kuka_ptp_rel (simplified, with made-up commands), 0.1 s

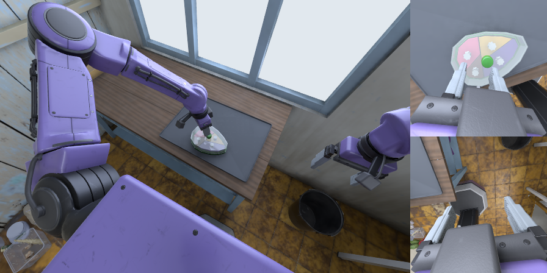R joints 137 53 48 121 85 91 -152, 425 -213 268, 0 0 -100, 0 -100 0, 94. L joints 128 40 25 114 -66 -43 28, 479 231 112, 14 -9 -99, -60 -80 -1, 44. Torso joints 746. Camera 112 32 708, 47 25 -85, 47 -88 0

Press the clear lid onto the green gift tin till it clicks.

R: PTP_REL {A1 -0.01, A2 0.08, A3 -0.06, A4 -0.03, A5 -0.03, A6 -0.02, A7 -0.09}
L: PTP_REL {A1 2.54, A2 0.53, A3 -0.89, A4 -1.31, A5 4.75, A6 -5.38, A7 -1.87}
